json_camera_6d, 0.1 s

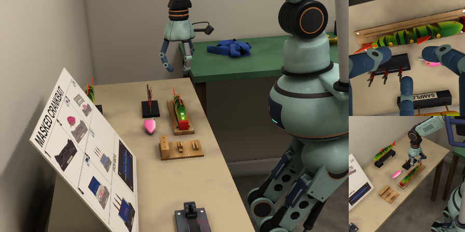R 20 -150 1415, 4 93 37, -59 32 -74, 43, tips 0 -30 146, 26 15 146, -26 15 146. Base. Camera 1398, -6 -92 -38
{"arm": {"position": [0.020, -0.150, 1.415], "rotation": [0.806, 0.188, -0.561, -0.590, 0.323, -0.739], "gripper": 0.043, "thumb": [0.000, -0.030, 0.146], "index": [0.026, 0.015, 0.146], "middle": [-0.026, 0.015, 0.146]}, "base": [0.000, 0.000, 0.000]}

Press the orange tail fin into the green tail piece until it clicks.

{"arm": {"position": [0.012, -0.136, 1.439], "rotation": [0.566, 0.296, -0.770, -0.825, 0.215, -0.523], "gripper": 0.034, "thumb": [0.000, -0.026, 0.146], "index": [0.022, 0.013, 0.147], "middle": [-0.023, 0.013, 0.147]}, "base": [0.000, 0.000, 0.000]}
